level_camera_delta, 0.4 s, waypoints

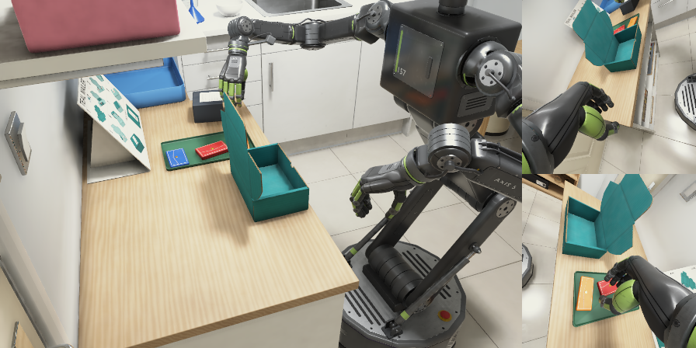R -87 626 1278, 0 100 1, -24 1 -97, 30, tips 15 24 124, 21 70 126, 4 69 126, -13 70 122, -27 72 109. L 226 597 689, 1 100 1, 83 0 -56, 31, tips 15 -24 124, 21 -70 126, 4 -70 125, -12 -70 122, -27 -72 110. Base. Camera 1589, -2 59 81, 100 3 0

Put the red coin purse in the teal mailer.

R500500501500500500501t500500500m500500500l500500500 L499500501500500500501t501500500i500500500m500500500l500500500 B508422541
